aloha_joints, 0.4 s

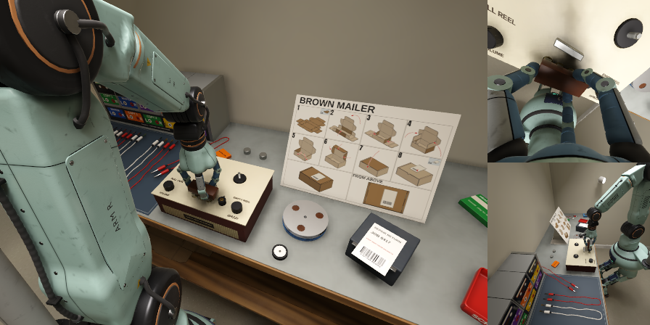R joints -11 -6 130 -3 46 108, 294 57 958, -1 0 -100, -10 -100 1, 50, tips 0 -56 146, 20 4 149, -20 9 150. Torso joints 210. Base. Camera -108 -241 1454, 69 31 -65, 33 -94 -8
[-0.190, -0.106, 2.276, -0.051, 0.805, 1.889, 0.35, 0.000, -0.056, 0.146, 0.020, 0.004, 0.149, -0.020, 0.009, 0.150, 0.210, 0.000, 0.000, 0.000]

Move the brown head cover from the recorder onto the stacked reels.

[0.022, -0.111, 2.222, -0.001, 0.859, 1.645, 0.25, 0.000, -0.032, 0.143, -0.027, -0.006, 0.115, 0.026, -0.010, 0.114, 0.210, 0.000, 0.000, 0.000]
